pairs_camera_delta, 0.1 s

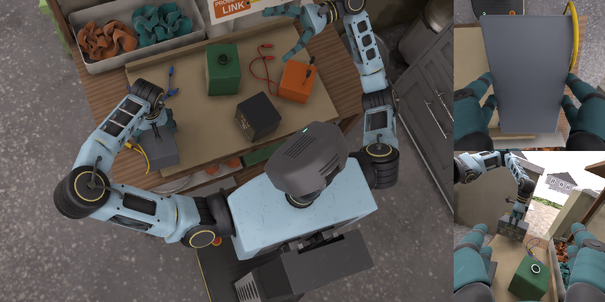R 138 -315 1238, -90 42 -10, -42 -91 -8, 112, tips 19 -66 131, 19 66 131, -19 66 131, -19 -66 131. L -211 -62 1325, -7 33 94, -95 27 -17, 93, tips 19 54 131, 19 -55 132, -19 -55 132, -19 54 132. Base. Camera 2285, 7 -33 -94

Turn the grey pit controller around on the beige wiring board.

R: position x=+0 y=+0 z=+0 rotation rx=+0.1 ry=-0.1 rz=+0.0 | L: position x=+25 y=-16 z=-1 rotation rx=+0.3 ry=+0.3 rz=-0.1 grip=-15 thumb thumb_x=+0 thumb_y=-40 thumb_z=-4 index index_x=+0 index_y=+60 index_z=-12 middle middle_x=+0 middle_y=+59 middle_z=-12 ring ring_x=+0 ring_y=-59 ring_z=-12 | base forward=+0 left=+0 turn_left=+0.0
